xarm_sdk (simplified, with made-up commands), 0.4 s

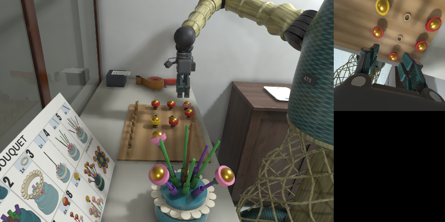R 516 -324 939, -4 7 -100, -14 -99 -6, 60. Base. Camera 778 611 1324, -18 -87 -45, -98 17 6
arm.set_servo_cartesian([516.2, -323.6, 938.7, -176.6, 2.9, -7.9])
arm.set_gripper_position(458)
base.move(0.0, 0.0, 0.0)

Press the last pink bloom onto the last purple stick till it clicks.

arm.set_servo_cartesian([470.2, -406.2, 899.4, -179.7, 0.3, -8.1])
